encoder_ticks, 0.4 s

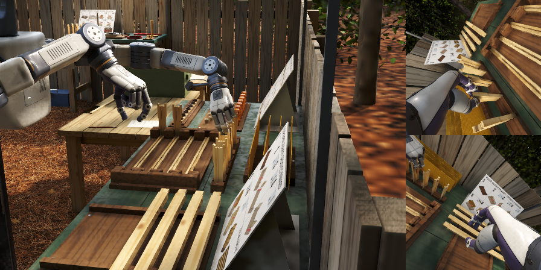R joints 99 59 -80 124 -110 88 -114, 502 -219 256, 0 0 -100, 100 -5 0, 28, tips 15 25 124, 24 68 126, 6 68 125, -10 40 66, -21 39 59. L joints 86 28 -90 57 118 -56 -80, 718 121 117, 34 -1 -94, 3 100 0, 4, tips 15 -36 124, 24 -55 126, 7 -56 125, -10 -40 61, -21 -38 54. Torso joints 678. Base. Camera 858 -1440 603, -13 94 -30, 99 14 0
3178,2723,1142,3461,799,3051,753,28,15,25,124,24,68,126,6,68,125,-10,40,66,-21,39,59,3031,2362,1023,2691,3391,1412,1139,4,15,-36,124,24,-55,126,7,-56,125,-10,-40,61,-21,-38,54,678,0,0,2048

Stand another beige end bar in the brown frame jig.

3178,2723,1142,3462,799,3052,754,28,15,25,124,24,68,126,6,69,125,-10,40,66,-21,39,59,3069,2379,1035,2725,3381,1380,1180,0,17,-58,116,21,-44,122,6,-45,120,-10,-40,61,-20,-39,55,678,0,0,2048
